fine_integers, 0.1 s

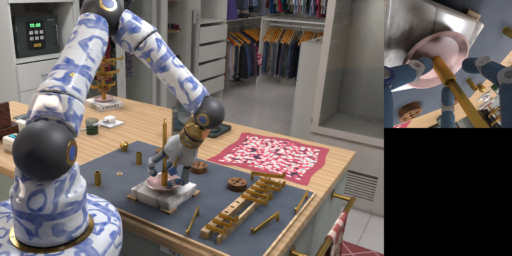R 425 -1 82, 8 57 -82, 11 81 58, 41, tips 0 -29 146, 25 15 146, -24 14 146. Base. Camera -376 -604 572, 79 51 -34, 55 -83 3
42529,-124,8188,2024,29452,9352,4108,0,-2870,14621,2480,1460,14620,-2445,1394,14611,0,0,0

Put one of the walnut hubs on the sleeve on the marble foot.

42471,-832,8964,2024,29451,9352,4971,0,-3470,14621,3080,1760,14620,-3045,1794,14611,10,-2,-2
